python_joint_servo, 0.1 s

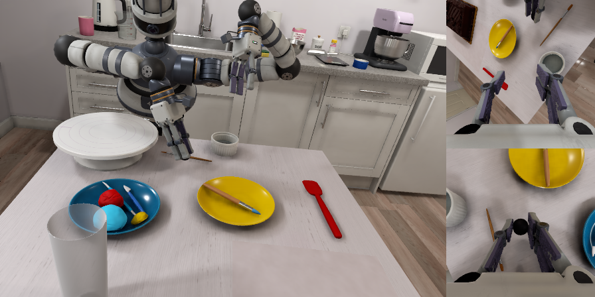R joints 135 2 83 74 103 59 11, 502 145 864, 25 44 -86, 88 -47 2, 28. L joints 150 70 112 120 102 108 -13, 376 298 1026, 55 -1 -84, -76 -41 -49, 60. Torso joints 346. Camera 1282 155 1297, -88 11 -47, 5 99 13
right.servo_j([2.361, 0.032, 1.441, 1.295, 1.798, 1.029, 0.188])
right.gripper.move(0.028)
left.servo_j([2.614, 1.218, 1.951, 2.100, 1.774, 1.886, -0.228])
left.gripper.move(0.060)
torso.move(0.346)

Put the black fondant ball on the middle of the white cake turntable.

right.servo_j([2.366, 0.029, 1.446, 1.289, 1.806, 1.038, 0.183])
right.gripper.move(0.027)
